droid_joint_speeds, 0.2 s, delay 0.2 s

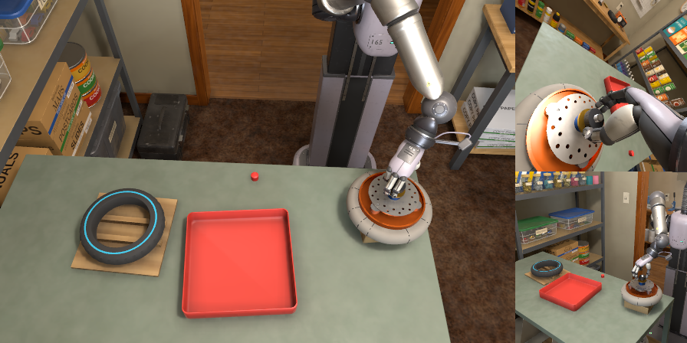R joints 136 -11 27 84 -62 -52 105, 570 -7 167, 0 0 -100, 78 -63 0, 39, tips 13 14 104, 20 65 105, 5 65 105, -9 34 55. Torso joints 830. Base. Camera 1129 -300 984, -58 -3 -81, -5 100 0

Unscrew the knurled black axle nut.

[-0.51, -0.07, 0.08, -0.91, 0.14, -0.86, 0.52, 0.65, -0.001, -0.006, 0.000, 0.000, -0.010, 0.000, 0.000, -0.011, 0.000, 0.000, 0.000, 0.000, 0.003, 0.000, 0.000, 0.00]
